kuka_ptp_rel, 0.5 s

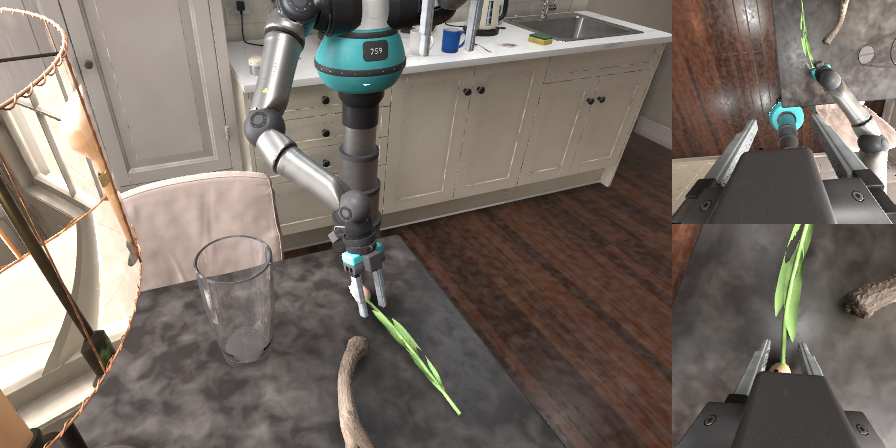R joints 40 31 -63 70 -136 55 -159, 491 -165 776, 32 9 -94, 28 -96 0, 40. L joints 129 11 -103 73 128 -98 60, 401 -8 1284, 0 0 -100, 0 -100 0, 80. Torso joints 338. Camera 1144 -491 1513, -76 28 -58, 34 94 0

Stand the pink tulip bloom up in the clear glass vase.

R: PTP_REL {A1 -0.06, A2 0.08, A3 0.01, A4 -0.02, A5 0.08, A6 -0.10, A7 -0.12}
R: GRIP(7.2)
